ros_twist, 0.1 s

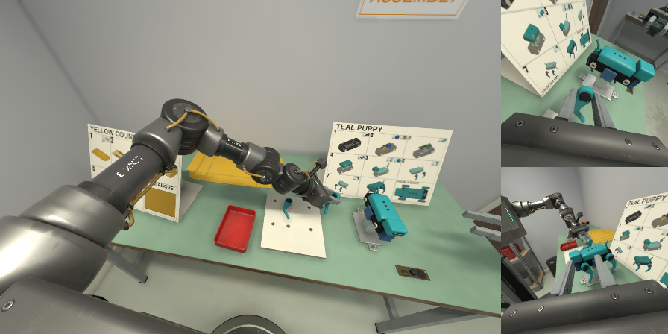R 484 -482 198, 19 98 -10, 98 -19 0, 38. L 555 -172 120, 28 -80 -52, -93 -37 7, 29. Base. Camera 131 19 604, 71 17 -68, 23 -97 0

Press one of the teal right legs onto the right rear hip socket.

right_twist: {linear: {x: 0.000, y: 0.000, z: 0.000}, angular: {x: 0.00, y: 0.00, z: 0.00}}
right_gripper: {position: 0.038}
left_twist: {linear: {x: 0.036, y: -0.082, z: -0.026}, angular: {x: -0.35, y: -0.41, z: -0.37}}
left_gripper: {position: 0.019}
cmd_vel: {linear: {x: 0.000, y: 0.000}, angular: {z: 0.00}}
